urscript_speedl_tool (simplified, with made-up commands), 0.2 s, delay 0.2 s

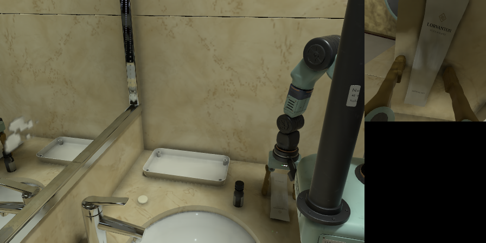R 277 579 731, 0 100 0, -97 0 26, 71. Camera 594, -1 43 90, 100 2 0

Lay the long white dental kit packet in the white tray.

speedl(in_tool([0.002, -0.001, -0.003, 0.00, -0.01, 0.01]), a=5)
rq_move(123)
